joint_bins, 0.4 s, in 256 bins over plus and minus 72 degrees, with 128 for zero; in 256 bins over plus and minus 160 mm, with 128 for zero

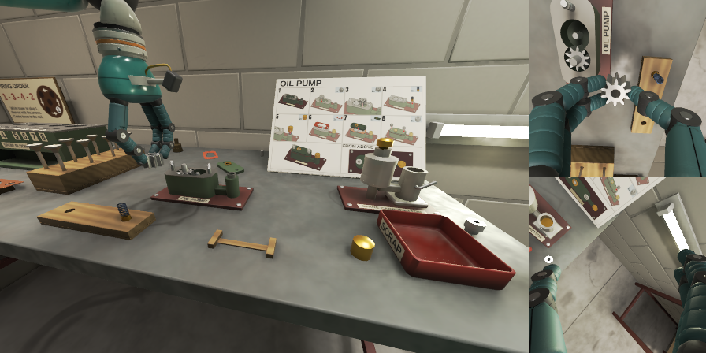R joints 61 97 -11 118 -99 96 -92, 475 -409 1133, 53 -20 -82, 52 -70 50, 126, tips 0 -75 146, 12 74 147, -12 74 147. L joints 87 60 -57 96 -93 97 -137, 516 205 933, 0 1 -100, -98 21 0, 23, tips 0 20 145, 12 -21 146, -12 -20 146. Torso joints 445. Base. Camera 198 -2 1021, 92 -1 -39, -2 -100 0

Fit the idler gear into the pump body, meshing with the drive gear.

128 128 128 128 128 128 128 255 128 128 128 128 128 128 128 128 128 137 108 123 105 124 128 106 17 128 128 128 128 128 128 128 128 128 128 128 128 128
